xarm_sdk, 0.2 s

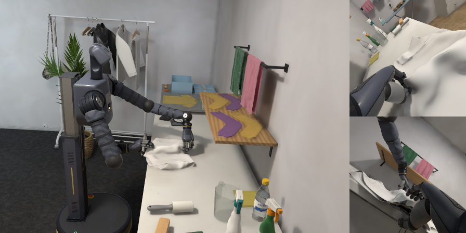R 378 12 126, 86 9 -50, 50 5 87, 61, tips 15 9 125, 21 85 125, 4 85 125, -13 85 122, -28 87 109. L 617 19 141, 1 0 -100, -7 100 0, 0, tips 16 -47 121, 22 -61 126, 5 -58 125, -13 -51 122, -28 -53 109. Base. Camera 495 -1775 1042, 2 94 -35, 100 0 6
right.set_servo_cartesian([378.4, 12.3, 126.4, 119.9, 0.1, 95.7])
right.set_gripper_position(536)
right.move_thumb(14.6, 9.0, 124.6)
right.move_index(21.5, 84.5, 125.4)
right.move_middle(3.5, 84.7, 125.4)
right.move_ring(-12.7, 85.3, 121.6)
right.move_little(-27.5, 87.3, 109.0)
left.set_servo_cartesian([616.7, 19.1, 140.9, 179.8, 0.5, -175.8])
left.set_gripper_position(0)
left.move_thumb(15.6, -46.7, 120.8)
left.move_index(21.9, -60.8, 126.3)
left.move_middle(5.0, -58.0, 125.2)
left.move_ring(-12.6, -51.3, 121.7)
left.move_little(-27.6, -52.9, 109.1)
base.move(0.0, 0.0, 0.0)

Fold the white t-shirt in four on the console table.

right.set_servo_cartesian([378.6, 12.5, 125.5, 119.8, 0.2, 95.7])
right.set_gripper_position(541)
right.move_thumb(14.6, 8.9, 124.5)
right.move_index(21.4, 83.9, 125.4)
right.move_middle(3.6, 84.4, 125.4)
right.move_ring(-12.7, 85.1, 121.6)
right.move_little(-27.4, 86.8, 109.0)
left.set_servo_cartesian([605.7, 19.0, 139.2, 179.8, 0.5, -175.8])
left.move_thumb(21.4, -79.5, 99.5)
left.move_index(19.4, -32.1, 113.0)
left.move_middle(4.4, -45.4, 118.8)
left.move_ring(-12.6, -51.7, 121.7)
left.move_little(-27.6, -53.3, 109.1)
